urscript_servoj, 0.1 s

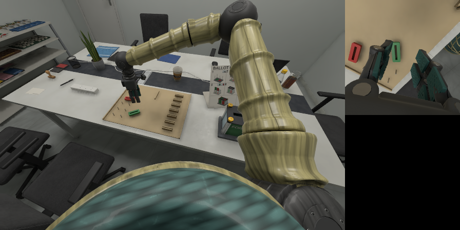R joints 111 18 61 96 -70 -68 -12, 737 52 176, -1 -1 -100, -99 16 1, 48. Torso joints 615. Base. Head -15 51. Camera 124 -19 708, 61 -16 -78, -26 -97 0
servoj([1.9418, 0.3153, 1.0729, 1.6779, -1.2292, -1.1918, -0.2045])
rq_move(146)
set_torso([0.615])
set_base([0.000, 0.000, 0.0000])
set_head([-0.2601, 0.8902])

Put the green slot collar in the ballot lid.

servoj([1.9160, 0.2811, 1.0808, 1.6363, -1.2345, -1.1853, -0.3089])
set_base([0.000, 0.000, 0.0004])
set_head([-0.2586, 0.8895])
